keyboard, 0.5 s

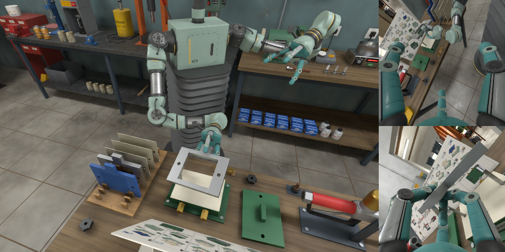R 60 561 482, -30 -10 -95, -3 99 -10, 11, tips 0 -20 146, 3 9 140, -7 8 141. L 380 344 762, -70 61 -38, -48 0 88, 142, tips 0 82 147, 71 -41 147, -71 -41 147. Base. Camera 747, 0 66 75, 100 0 0

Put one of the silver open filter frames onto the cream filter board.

R> a2 f20 w2 i1 q8 j7 x11 index 2 -1 1
